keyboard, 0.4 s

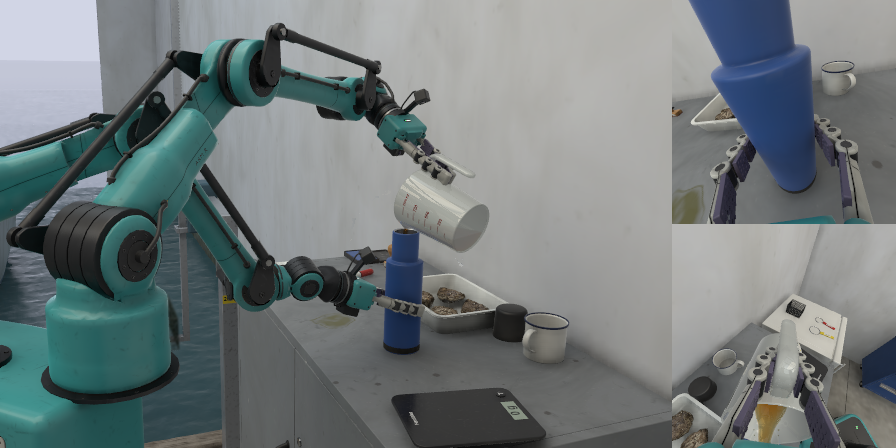R 209 208 1273, 56 52 -64, -75 -1 -66, 16. L 150 491 1343, 81 36 47, 51 0 -86, 72. Camera 590, 0 23 97, 100 -2 0

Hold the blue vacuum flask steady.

R> a1 r2 w1 l1 x16 L> x9
